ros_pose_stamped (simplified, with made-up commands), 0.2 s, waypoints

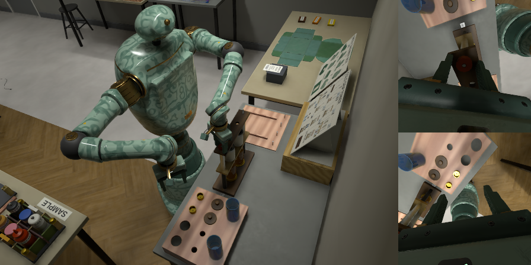R 373 -392 356, -1 0 -100, -55 -83 1, 72. L 422 -131 333, 1 0 -100, -92 40 0, 46. Base. Camera 866 -772 1234, -46 53 -72, 82 56 -11
right_pose: {position: {x: 0.3730, y: -0.3919, z: 0.3563}, orientation: {x: 0.958, y: -0.288, z: -0.004, w: 0.002}}
right_gripper: {position: 0.0721}
left_pose: {position: {x: 0.4222, y: -0.1310, z: 0.3332}, orientation: {x: -0.547, y: 0.837, z: 0.000, w: 0.003}}
left_gripper: {position: 0.0461}
base: {forward: 0.0000, left: 0.0000, turn_left: 0.000}

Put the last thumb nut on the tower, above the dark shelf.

right_pose: {position: {x: 0.3728, y: -0.3916, z: 0.3569}, orientation: {x: 0.957, y: -0.290, z: -0.003, w: 0.002}}
left_pose: {position: {x: 0.4225, y: -0.1302, z: 0.3464}, orientation: {x: -0.548, y: 0.837, z: 0.003, w: 0.000}}
base: {forward: -0.0001, left: 0.0000, turn_left: -0.001}
